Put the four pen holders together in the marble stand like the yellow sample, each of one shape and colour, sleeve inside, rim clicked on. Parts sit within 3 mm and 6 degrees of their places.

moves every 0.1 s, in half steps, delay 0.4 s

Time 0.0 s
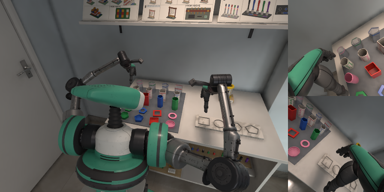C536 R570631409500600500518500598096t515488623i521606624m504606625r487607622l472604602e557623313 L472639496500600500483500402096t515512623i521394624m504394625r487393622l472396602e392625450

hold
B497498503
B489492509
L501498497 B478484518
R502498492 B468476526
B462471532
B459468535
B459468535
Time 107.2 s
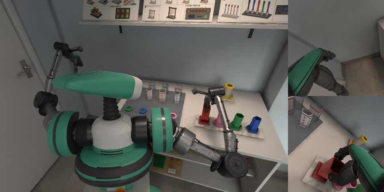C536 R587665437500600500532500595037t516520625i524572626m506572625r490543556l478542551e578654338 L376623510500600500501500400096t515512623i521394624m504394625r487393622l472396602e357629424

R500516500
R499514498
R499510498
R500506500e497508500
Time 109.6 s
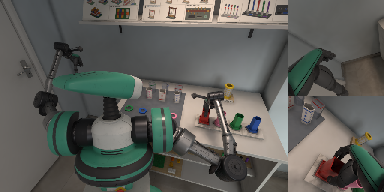C536 R587671437499600500532501595052t515513625i524580626m507580625r490540561l478540557e576655336 L376623510500600500501500400096t515512623i521394624m504394625r487393622l472396602e357629424

R444488588500492500500t500501500r500500502e535456579
R438496594500490500500r500500502e531444584
R437502595502490499500l501499501e522446589
R436502598502488499500
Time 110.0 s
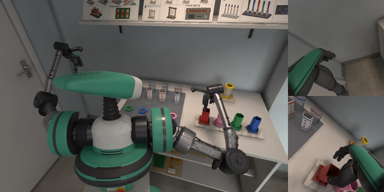C536 R584662441499600500532501595052t515513625i524580626m507580625r490540563l478540558e580651342 L376623510500600500501500400096t515512623i521394624m504394625r487393622l472396602e357629424

R438498597502484499500
R438504594500484500500
R438506594503484500500
R440508593503482500500
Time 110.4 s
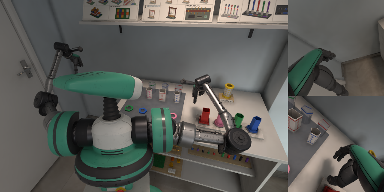C536 R572661460499600499526501597052t515513625i524580626m507580625r490540566l478540559e587641360 L376624511500600500501500400096t515512623i521394624m504394625r487393622l472396602e357629424

R450512576503486500500
R466516551
R483514528503498500500
hold
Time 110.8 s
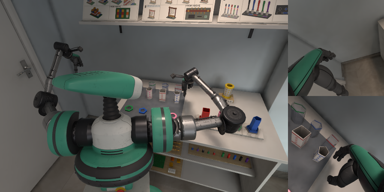C536 R560661481500600499515501599051t515513625i524580626m507580625r490540566l479539560e587628380 L376623510500600500501500400096t515512623i521394624m504394625r487393622l472396602e357628424

R500502500
hold
R500500500500500500500
R500498500
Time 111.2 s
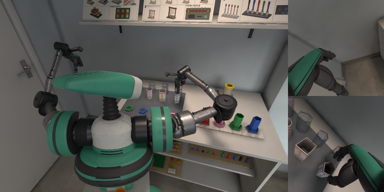C536 R553664492500600499509501600051t515513625i524580626m507580625r490540566l479539560e584623391 L376623511500600500501500400096t515512623i521394624m504394625r487393622l472396602e357628424

R500506500
R499518498500502500500
R499530498
R499534498
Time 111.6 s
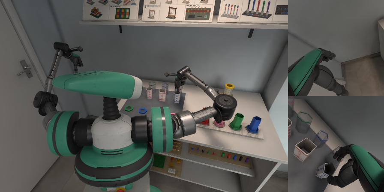C536 R552664493500600500509500600051t515513625i524580626m507580625r490540566l479539560e584623391 L376623510500600500501500400096t515512623i521394624m504394625r487393622l472396602e357628424

R500534500
R499530498
R500522497
hold
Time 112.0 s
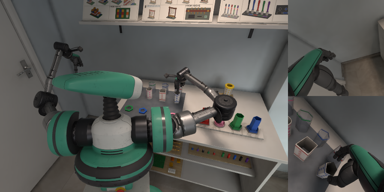C536 R552668493500600500509500600051t515513625i524580626m507580625r490540566l479539560e584624391 L376623510500600500501500400096t515512623i521394624m504394625r487393622l472396602e357628424

hold
hold
Rt500505500i500495500m500495500
hold
